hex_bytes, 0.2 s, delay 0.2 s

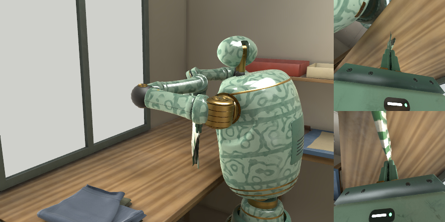R 138 484 1792, -1 100 -1, -100 -1 -2, 2. L 140 480 1527, 1 100 -1, -100 1 -1, 2. Base. Camera 685, 0 25 97, 100 1 0

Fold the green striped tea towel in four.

800800800800800800FFF800800800800800800FFF800800800
